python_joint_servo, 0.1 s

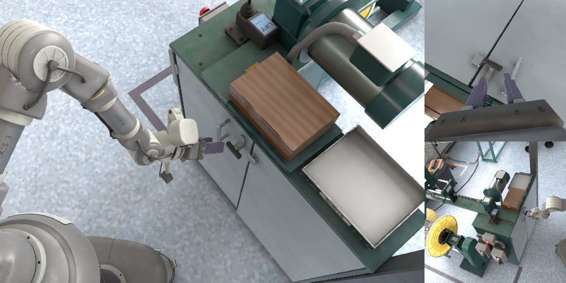R joints 18 61 -22 120 17 -42 -22, 412 -390 373, 36 -69 -62, 41 72 -56, 38. Torso joints 206. Camera 31 -438 1316, 38 5 -92, 12 -99 0
arm.servo_j([0.312, 1.058, -0.390, 2.089, 0.299, -0.725, -0.387])
arm.gripper.move(0.038)
torso.move(0.206)

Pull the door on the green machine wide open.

arm.servo_j([0.412, 0.972, -0.304, 2.041, 0.245, -0.541, -0.299])
